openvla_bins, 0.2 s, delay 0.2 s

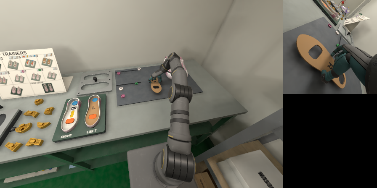R 104 -87 802, 0 67 75, -100 6 -5, 36, tips 12 6 96, 12 72 96, 5 37 54. Base. Head -12 48. Camera 1391, 0 -67 -74

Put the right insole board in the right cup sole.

86 128 123 125 127 127 66 128 128 128 128 128 128 128 128 128 128 128 128 128 128
